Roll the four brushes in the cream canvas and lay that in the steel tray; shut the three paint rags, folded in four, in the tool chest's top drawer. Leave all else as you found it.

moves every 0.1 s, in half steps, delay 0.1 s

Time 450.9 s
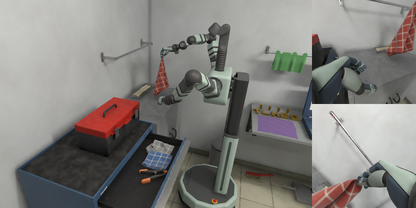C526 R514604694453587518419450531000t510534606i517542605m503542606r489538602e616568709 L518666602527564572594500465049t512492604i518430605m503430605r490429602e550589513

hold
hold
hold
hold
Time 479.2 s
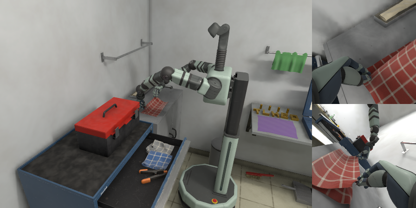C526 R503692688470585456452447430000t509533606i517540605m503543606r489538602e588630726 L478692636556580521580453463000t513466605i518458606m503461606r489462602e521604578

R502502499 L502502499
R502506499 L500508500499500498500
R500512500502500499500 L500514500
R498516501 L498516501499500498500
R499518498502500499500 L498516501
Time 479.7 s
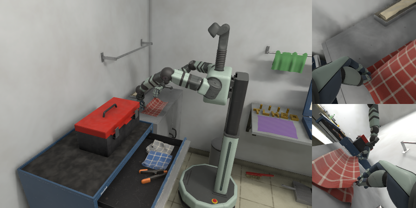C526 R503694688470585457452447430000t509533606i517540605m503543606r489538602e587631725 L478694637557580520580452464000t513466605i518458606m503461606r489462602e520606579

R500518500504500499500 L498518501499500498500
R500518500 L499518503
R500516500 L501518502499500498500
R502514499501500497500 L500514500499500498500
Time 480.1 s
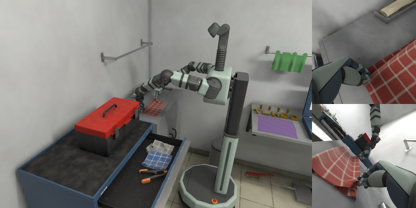C526 R502699689471586458452449429000t509533606i517540605m503543606r489538602e586634724 L477699638558579520579451464000t513466605i518458606m503461606r489462602e519611581

R502508499 L500510500
L499504498
R501500497 L501500497
hold
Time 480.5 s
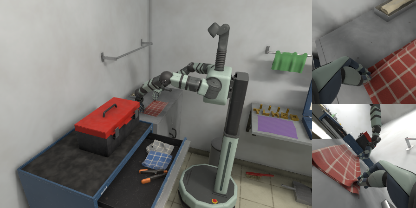C526 R502701689472587458451450429000t509533606i517540605m503543606r489538602e585635723 L477701638559579520579450464000t513466605i518458606m503461606r489462602e519613581

hold
Lt501485494
Rt505520493i500494497m501497497r500505501 Lt501491496i499504498m501500498r499495500
Rt504502498i501506500m500507499r499513502 Lt500503499i500492501m500490499r500491500
Rt503489499i501514501m500510499r499519502 Lt500511500i499487500m500484500r500485501
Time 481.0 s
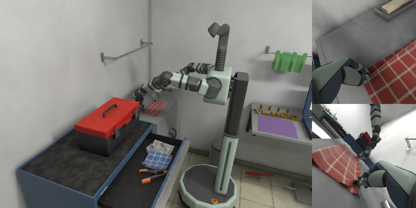C526 R502701689472587458451450429000t509534606i517542605m503544606r489541602e585635723 L477701638559579520579450464000t513466604i518457606m503460606r489460602e519613581

Rt504487499i500514500m500512499r500513500 Lt500513501i500485500m500487500r500486500
Rt502487499i500513500r501507499 Li500491499m500490500
Rt501494499i500505499m500504500 Lm500496500r500495499
Rt500499500i500501500 Lt500501500i500500499
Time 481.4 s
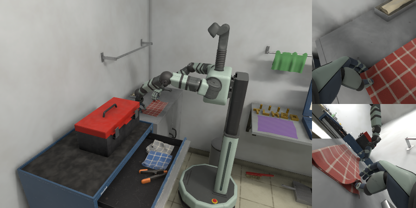C526 R502701689472587458451450429022t513522604i518557605m503557605r489556603e585635723 L477701638559579520579450464021t513478605i518443605m503444605r489445602e519613581

Li500501500
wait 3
L501498497
R503496497
hold
L504498499
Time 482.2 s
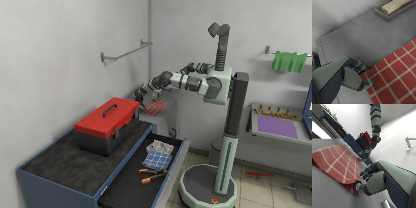C526 R502701689472587458451450429022t513522604i518557605m503557605r489557603e585635723 L476701638559579520579450464022t513478605i518444605m503443606r489443602e519613581

hold
hold
L501498497
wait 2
R503496503 L499496498
R505496507 L497496497
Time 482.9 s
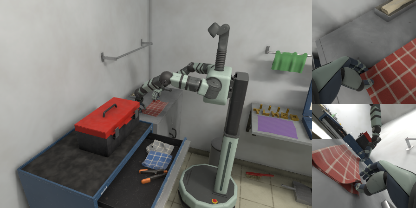C526 R502701689472587458451450429022t513522604i518557605m503557605r489557603e585635723 L476701638559579520579450464022t513478605i518444605m503443606r489443602e519613582

R506496510 L492496497501500502500
R508496514 L488494496501500504500
R506494517 L485492495
R506494517 L485492495501500504500
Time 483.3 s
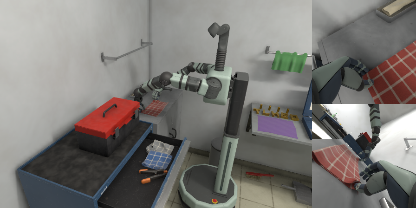C526 R503700692472587458451450429022t513522604i518557605m503557605r489557603e586634724 L474700638558579520580451464022t513478605i518444605m503443606r489443602e519614582

R508490516500502500500 L487490494
R512486515502504499500 L491488493503500503500
R512480515 L492484490505500507500
R514478514502504499500 L494478490504500509500
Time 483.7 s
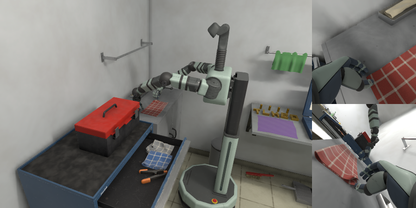C526 R504698696472587459450450429022t513522604i518557605m503557605r489557603e588633725 L471698637556580521581454463021t513478605i518444605m503443606r489443602e519614581

R515478516502504499500e520490512 L495476487504500509500
R515478516502504499500 L495476487505500509500
R515476516502504499500 L495476487505500509500
R512476515504504499500 L495476487504500509500
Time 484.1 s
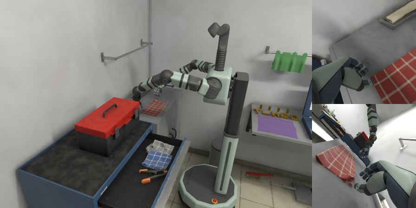C526 R507694700471587461447451430022t513522604i518557605m503557605r489557603e592630728 L469693635550583524584461462021t513478605i518444605m503443606r489443602e519609578

R511482511504504499500 L498480488503500507500
R509488507 L498486490502500506500
R505492502 L500492494
hold
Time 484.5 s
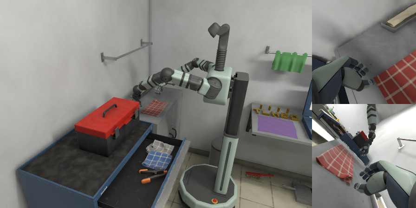C526 R509691703471588463446453431022t513522604i518557605m503557605r489557603e596626730 L468690633546585525585466461021t513478605i518444605m503443606r489443602e520605575

hold
hold
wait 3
R502498495
hold
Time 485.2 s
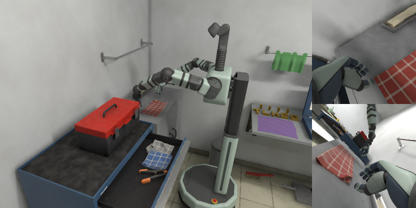C526 R509690703471588463446453431022t513522604i518557605m503557605r489557603e596626730 L468690633546585525585466461021t513478605i518444605m503443606r489443602e520605575

hold
hold
R511492500499504498500 L506498498501506502500t500503500i500497500m500497500r500497500
R520488501501506497500 L509496496500514506500t500504500i500496500m500496500r500496500
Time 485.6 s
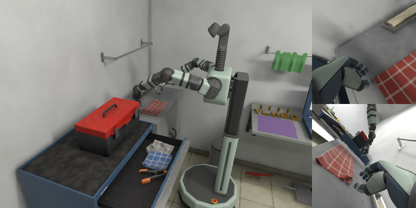C526 R509690703471588463445453431022t513522604i518557605m503557605r489557603e597625731 L468690633546585524585466460022t513478605i518443605m503443606r489443602e520604575

R529484502502508499500 L516494496500522511500
R535478502504510499500 L518494497501528513500
R539478502503510497500 L518494497499530513500
R539476500503510497500 L518496495499530513500
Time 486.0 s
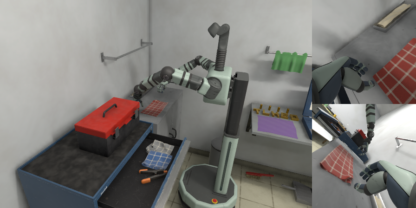C526 R515687704470589467440455434022t513522604i518557605m503557605r489557603e603621733 L470689633543589517580472446029t513482605i518440605m503440606r489439602e520603574

R539478500503510497500 L516496498501530513500
R539478502503512497500 L516496496499530513500
R539478502503512497500 L518494495499530513500
R537478503503510497500 L520494497499530513500
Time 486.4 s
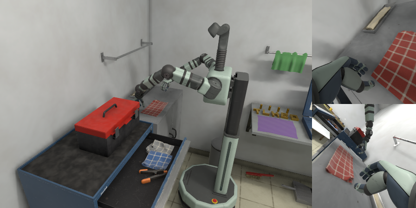C526 R523683705469591471433458439022t513522604i518557605m503556605r489557603e614616735 L473689632536593507568479430029t513482605i518440605m503439606r489439602e521600575

R537478503503510497500 L520496497499530513500
R539478502503510497500 L518496495501530513500
R539478502501512497500 L518496495500530511500
R539478500503512497500 L518496495500530511500
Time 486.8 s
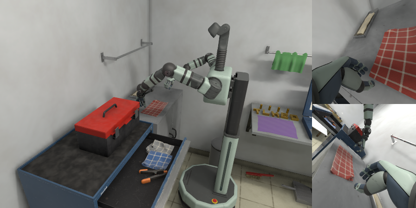C526 R531678706469592475428460443022t513522604i518557605m503556605r489557603e625615736 L477688632527596499552484416029t513482605i518440605m503439606r489439602e523597576

R539478500503510497500 L516500498500532511500
R539480502502510495500 L516504498504532509500
R539482502502512495500 L516508498505532509500
R539482500504514494500 L516510496505530509500
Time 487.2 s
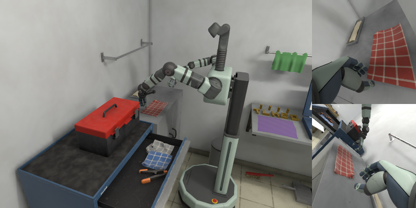C526 R539674707470593479422463449022t513522604i518557605m503556605r489557603e638619736 L480689632519598494532488406029t513482605i518440605m503439606r489439602e523596577

R539482502504514494500 L516510498505530507500
R539482502502512493500 L515510499507532506500
R539482502502512493500 L515512499507532506500
R539482500503514492500 L514512497505532507500
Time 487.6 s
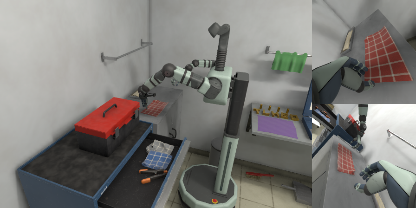C526 R549671708472595485415468457022t513522604i518557605m503556605r489557603e650631733 L483692632511599495506494400029t513482605i518440605m503439606r489439602e522600577

R540482499503514492500 L516510496505532507500
R540482499504514494500 L516510498507532506500
R539482500502512495500 L515510499507532506500
R539482502502512493500 L516512498505532507500
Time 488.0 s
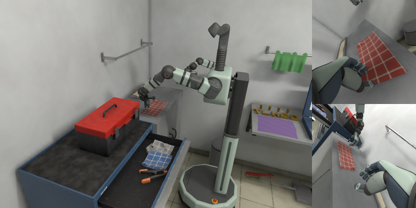C526 R556668709475596490410473465022t513522604i518557605m503556605r489557603e654637731 L485694632506600496485497401029t513482605i518440605m503439606r489439602e521602578

R539482502503512492500 L516512498505530507500
R539484500504514494500 L514510497506530504500
R532486499502512495500 L512508498504526505500
R523490500502508495500 L507504497503518503500
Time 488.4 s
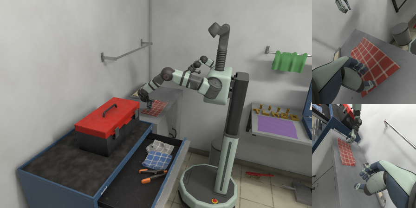C526 R564664710478597494406477474022t513522604i518557605m503556605r489557603e658642728 L488697632501600499463499407029t513482605i518440605m503439606r489439602e520605579

R513494499 L506502498503510501500
hold
hold
hold
L504504499
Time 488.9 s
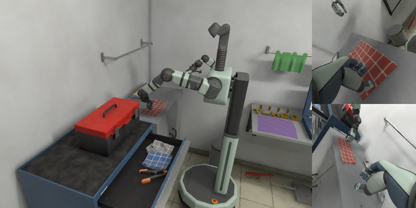C526 R566664710480598495405479476022t513522604i518557605m503556605r489557603e659643727 L489697632500600500457500410029t513482605i518440605m503439606r489439602e520607580

L504510499
L502516499
L502518499
L502520499
